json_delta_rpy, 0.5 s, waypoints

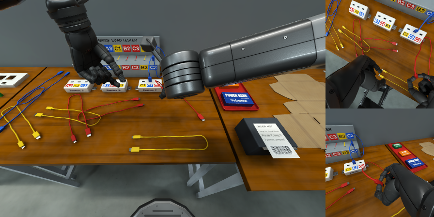R 520 -12 125, 26 41 -87, 76 -64 -7, 2, tips 18 34 106, 19 58 108, 6 45 63, -10 42 56, -22 42 51. L 484 127 211, -30 -64 -71, -30 -64 70, 11, tips 15 -29 124, 15 -65 125, 6 -44 74, -10 -40 66, -21 -39 60. Base. Head 0 36. Camera 201 1 424, 65 0 -76, 0 -100 0

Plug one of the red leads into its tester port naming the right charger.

{"right": {"position": {"x": 18.0, "y": 52.0, "z": 35.7}, "rotation": {"roll": 9.3, "pitch": -11.9, "yaw": 12.3}, "grip": 0.00, "thumb": {"thumb_x": 1.0, "thumb_y": 9.9, "thumb_z": -5.1}, "index": {"index_x": 1.3, "index_y": -9.4, "index_z": -5.0}, "middle": {"middle_x": 0.0, "middle_y": -0.7, "middle_z": 0.8}, "ring": {"ring_x": -0.2, "ring_y": 0.2, "ring_z": -0.1}, "little": {"little_x": 0.7, "little_y": -0.8, "little_z": 0.5}}, "left": {"position": {"x": 27.1, "y": -45.9, "z": -14.5}, "rotation": {"roll": -0.2, "pitch": -0.1, "yaw": 0.6}, "grip": 0.12, "thumb": {"thumb_x": 0.3, "thumb_y": 0.3, "thumb_z": 0.2}, "index": {"index_x": 0.1, "index_y": -0.5, "index_z": 0.0}, "middle": {"middle_x": -0.1, "middle_y": 0.1, "middle_z": 0.4}, "ring": {"ring_x": 0.0, "ring_y": 0.1, "ring_z": -0.1}, "little": {"little_x": 0.2, "little_y": 0.0, "little_z": 0.0}}, "base": {"forward": 0.0, "left": 0.1, "turn_left": 0.0}, "head": {"pan": -0.2, "tilt": 0.0}}
